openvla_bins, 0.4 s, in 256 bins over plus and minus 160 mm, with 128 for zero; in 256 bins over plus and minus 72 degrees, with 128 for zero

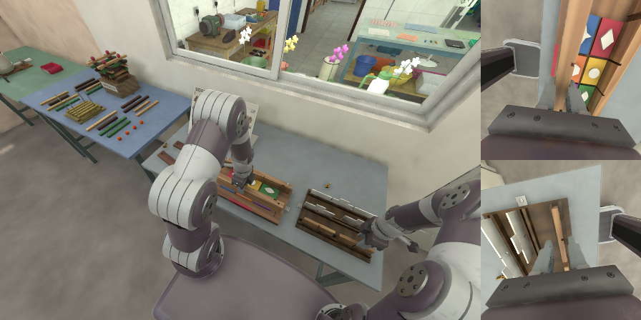R 466 309 705, 0 62 78, -47 69 -55, 30. L 10 119 796, 1 62 78, 48 -69 54, 24. Base. Camera 836, 0 -62 -78

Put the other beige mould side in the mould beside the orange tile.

128 128 128 128 128 128 80 128 130 132 128 128 128 1 128 128 128
